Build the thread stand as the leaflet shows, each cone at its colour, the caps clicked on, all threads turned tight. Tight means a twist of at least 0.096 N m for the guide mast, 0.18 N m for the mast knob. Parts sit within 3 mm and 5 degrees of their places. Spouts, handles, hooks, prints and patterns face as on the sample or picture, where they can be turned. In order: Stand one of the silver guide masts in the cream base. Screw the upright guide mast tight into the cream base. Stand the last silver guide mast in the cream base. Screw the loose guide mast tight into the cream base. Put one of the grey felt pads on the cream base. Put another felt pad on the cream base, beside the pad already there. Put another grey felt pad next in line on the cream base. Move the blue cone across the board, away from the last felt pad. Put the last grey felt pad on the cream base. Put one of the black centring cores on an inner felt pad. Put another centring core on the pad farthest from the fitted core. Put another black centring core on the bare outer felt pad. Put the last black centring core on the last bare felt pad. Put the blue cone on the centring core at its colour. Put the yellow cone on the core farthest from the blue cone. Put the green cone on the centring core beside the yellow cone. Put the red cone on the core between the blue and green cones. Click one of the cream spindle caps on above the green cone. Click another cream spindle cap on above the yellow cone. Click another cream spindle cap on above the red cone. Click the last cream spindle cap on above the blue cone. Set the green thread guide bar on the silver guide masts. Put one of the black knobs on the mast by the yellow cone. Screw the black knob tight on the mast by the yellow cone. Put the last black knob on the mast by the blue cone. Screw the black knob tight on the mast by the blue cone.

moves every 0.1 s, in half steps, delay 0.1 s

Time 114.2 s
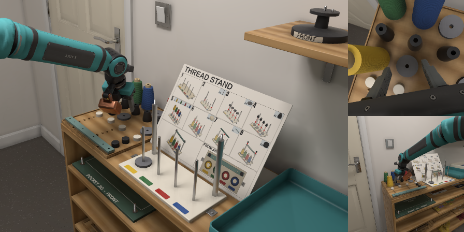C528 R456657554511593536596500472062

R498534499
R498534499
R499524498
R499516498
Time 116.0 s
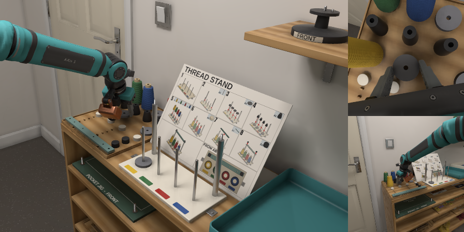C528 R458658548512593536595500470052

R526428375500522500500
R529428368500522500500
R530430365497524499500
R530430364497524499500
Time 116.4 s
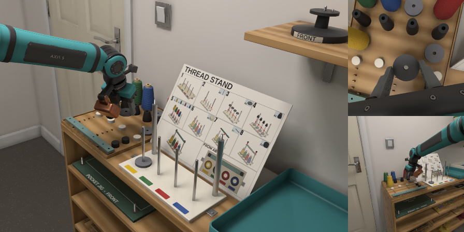C528 R462646527516592535591500458052

R530428364497524499500
R533428365500524500500
R538430365500526500500
R544434367500526500500
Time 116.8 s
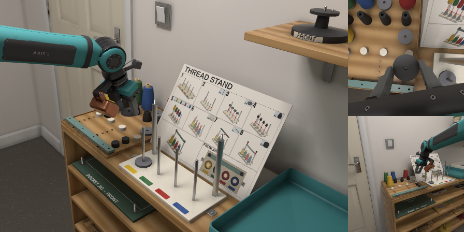C528 R468634504520592532584500446052

R553442368499526498500
R563452369499526498500
R573470376497526500500
R578486385497524500500
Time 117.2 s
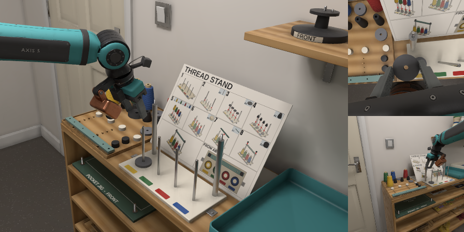C528 R478625481525592529575500433052

R579502402499522499500
R572514420499520499500
R555516442500516500500
R536514463500510500500
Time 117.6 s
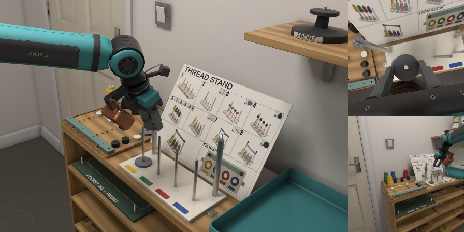C528 R491625464529593525566500424052

R518508481
hold
R500498497
hold
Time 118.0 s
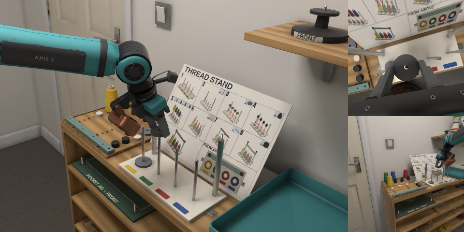C528 R495627461529593524563500423052

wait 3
R497496500
hold
hold
R497498500
R497502500
R496508502498502499500
R497512500
R497520500
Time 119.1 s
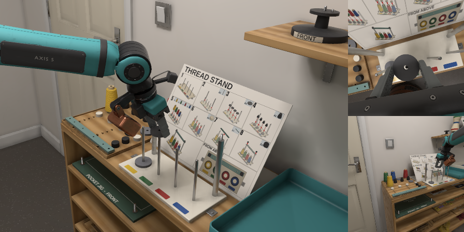C528 R494628461529593524563500422052

R497528497
R496540499
R497552500
R497566500
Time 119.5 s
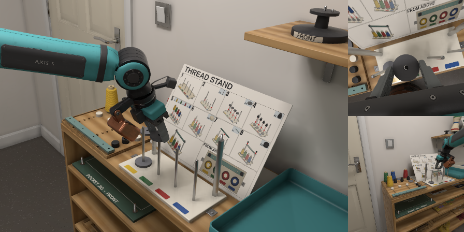C528 R494632461530593523563499422052

R497576500
R497582500
R497586500
R497584500
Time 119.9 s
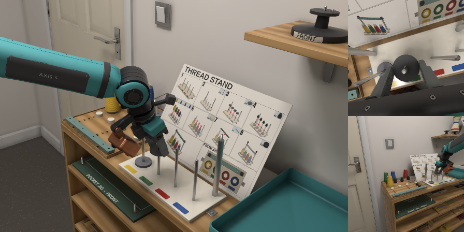C528 R494645461530593523563499422052

R496576499
R496560499
R496546499
R497528500
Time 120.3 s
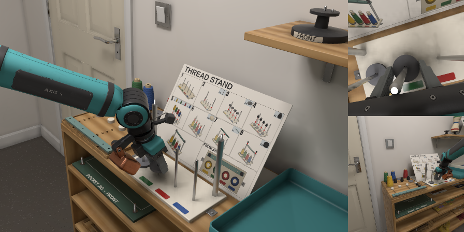C528 R494659461530592523563499422052

R497516500
R497506500
hold
hold
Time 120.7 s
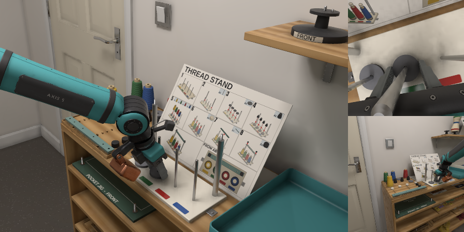C528 R494663461530593523563499422052

hold
R497496500502500501510
R497496500502500501508
hold
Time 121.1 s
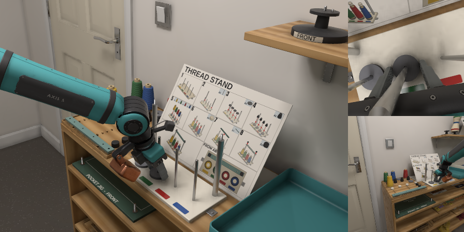C528 R494663461530593523563500422062

R498496499
hold
R496488499
R488480498500498500500
R468468498498494499500
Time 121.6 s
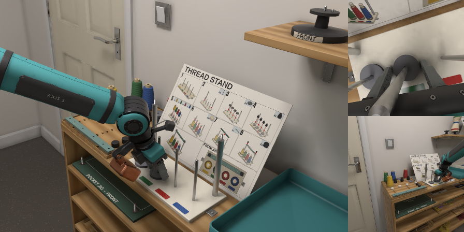C528 R494663461529593524563500422060

R444460499498492499500
R414454507500486500500
R394452520500482500500
R390454547500476500500
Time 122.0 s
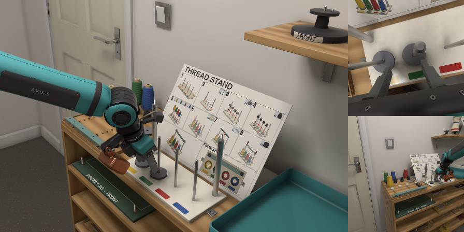C528 R484656462528593525567499426060

R398456574500474500500
R424458605501474501500
R452464625501476501500
R486472641501478502500
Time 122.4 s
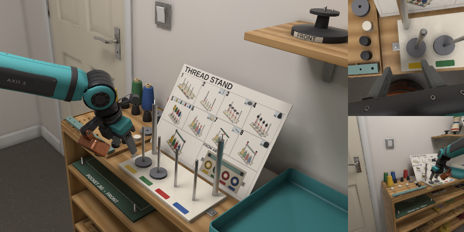C528 R468649475525593529577499436060

R515482647501482502500
R538490648501486502500
R553498648501490502500
R559506641502492499500
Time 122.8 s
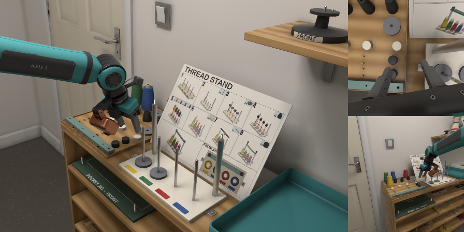C528 R470646500521593530583499445060

R557516630502494499500
R546530606502496499500
R536542579
R520544547503498501500
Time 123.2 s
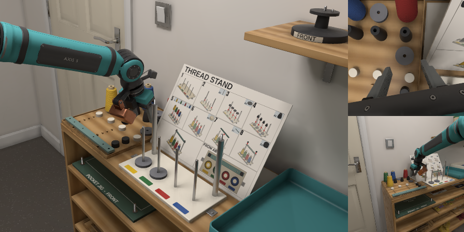C528 R480650522520593531585499448060

R509538523
R501522506
hold
hold
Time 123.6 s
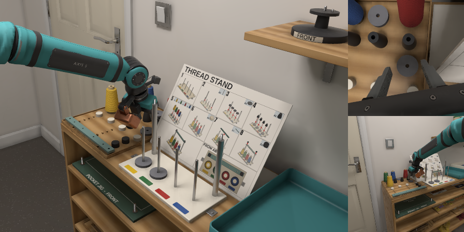C528 R482656526519593532585500448060

hold
R499502498
R499508498
R499520498
R497530499499500498500
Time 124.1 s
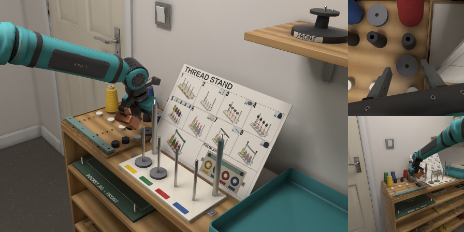C528 R482657526519593532585500448060

R497534499
R497532499
R499522498
R499514498
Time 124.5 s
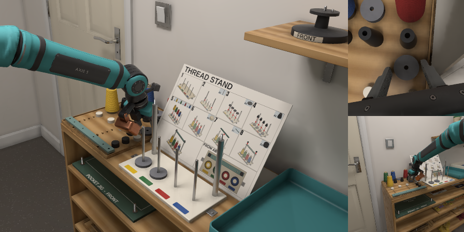C528 R482663526520593532585499448060

hold
hold
R497498499
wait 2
R497498499500500500487
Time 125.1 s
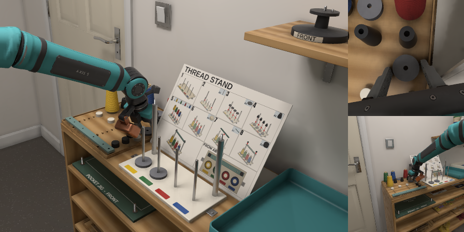C528 R482665526520593532585499448060

hold
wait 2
R499492498
R498482497
R495464489
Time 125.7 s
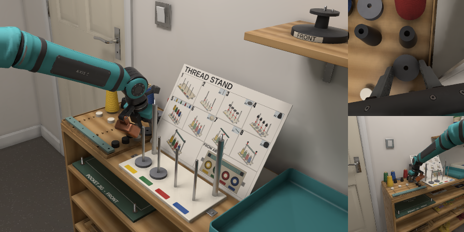C528 R482664526520593532585499448052

R489444474
R480430449
R470424420500502500500
R461428393500504500500
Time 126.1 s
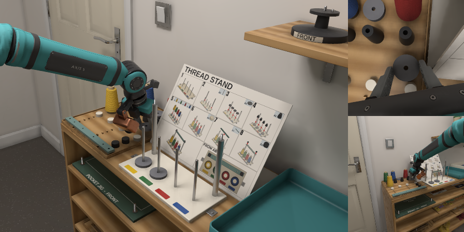C528 R480657522520593532585499448052

R452436372500506500500
R450446362500506500500
R448450358498508501500
R457450356498508501500
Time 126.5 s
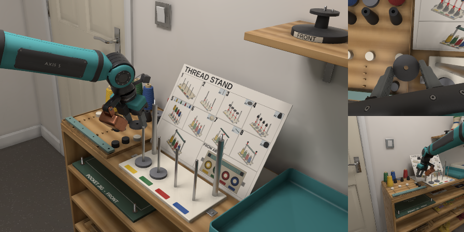C528 R473645502521592532584500446052

R472448360498508501500
R500446365499508498500
R533444372497510499500
R566444382497514500500
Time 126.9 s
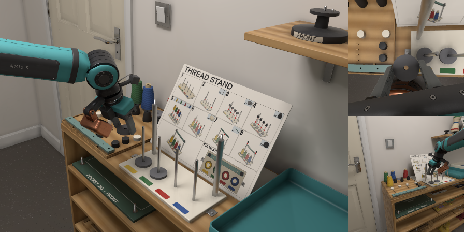C528 R468636477522592531582500442052

R593444393498520501500
R611452408500526500500
R625462422500528500500
R626478437499528498500
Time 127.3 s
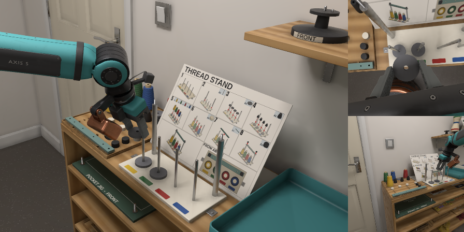C528 R481627458525593528575500434052

R619496450499524499500
R595508464499518499500
R565512475
R539508486
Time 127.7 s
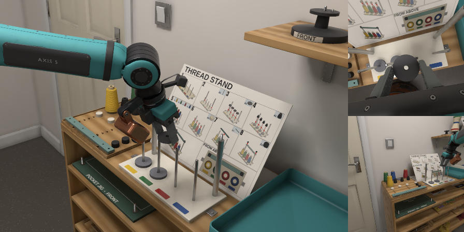C528 R502625449528593524565500424052

R516502493501502498500
R504498498501502498500
R498498499
hold
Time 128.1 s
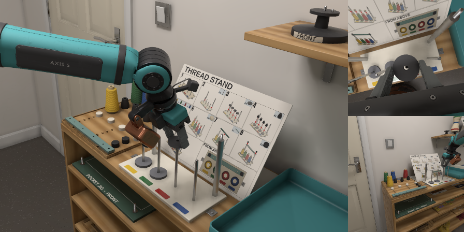C528 R507627447529593524563500422052

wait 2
R497498500
R497502500
R497506500
R497512500
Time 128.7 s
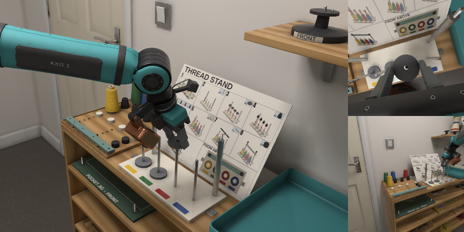C528 R507627447529593524563500422052

R497520500
R496528499
R496538499498500499500
R497548497
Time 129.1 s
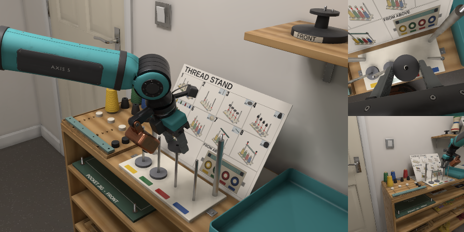C528 R507631447529593524563500422052

R498564499
R498576499
R498584499
R497586500
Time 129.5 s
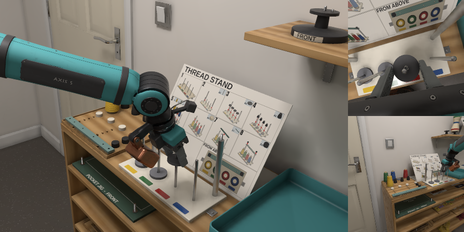C528 R507643447530593523563499422052

R497582500
R496574499
R497560497
R497548497
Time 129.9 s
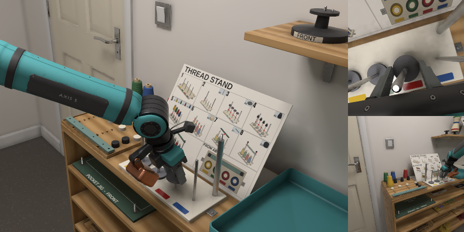C528 R507658447530593523563499422052

R498528499
R497516500
hold
hold
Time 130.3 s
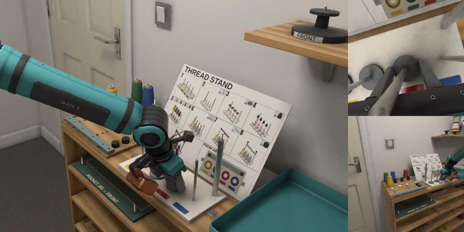C528 R507663447530593523563499422052

hold
R498498499500500500510
R498498499500500500508
hold
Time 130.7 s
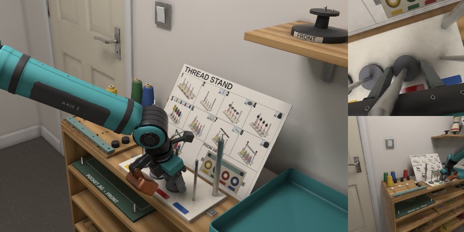C528 R507663447530593523563499422062

hold
R497494500
R496488499
R493474499500498500500
R484450495500492500500
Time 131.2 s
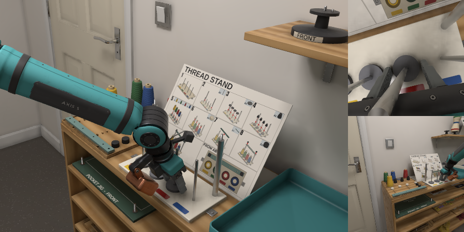C528 R507663447530593523563499422060

R472426490500484500500
R457402485500474500500
R445388484500464500500
R439388492500452500500
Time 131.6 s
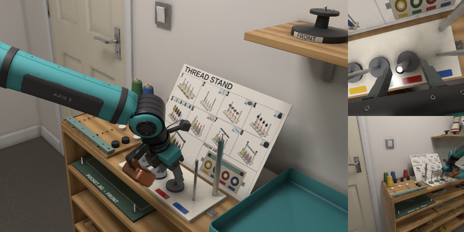C528 R503652446528593525569499428060

R439400502500440500496
R444420522501422502500
R447438540501406502500
R451454554501392502500
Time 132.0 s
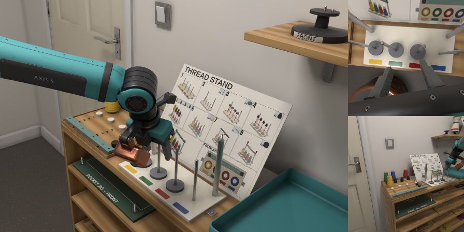C528 R493635446518593533589499455056

R451462563500386500500
R452464566500382500500
R451466565500382502500
R452466566500382502500
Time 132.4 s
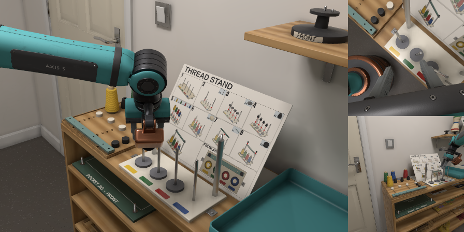C528 R485627456494593536598499520056

R452466567501382503500
R455468571501382503500
R460470574500382503500
R470476583501382502500
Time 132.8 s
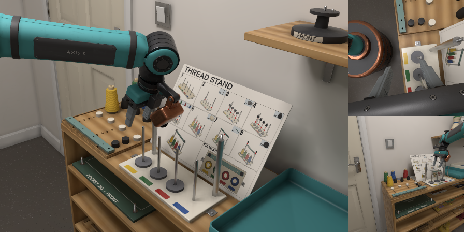C528 R477622468471593522561500580056

R480480593501382502500
R490486605501382502500
R497492615500384502500
R501500624500384500500
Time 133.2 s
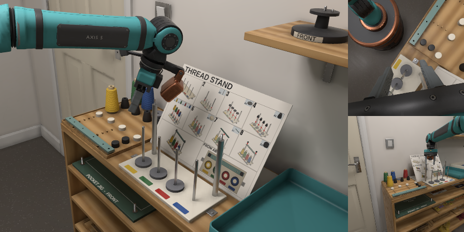C528 R473618483463593497493501600056

R502508629500384500500
R501514632502384501500
R502520635502384501500
R502522634501384501500
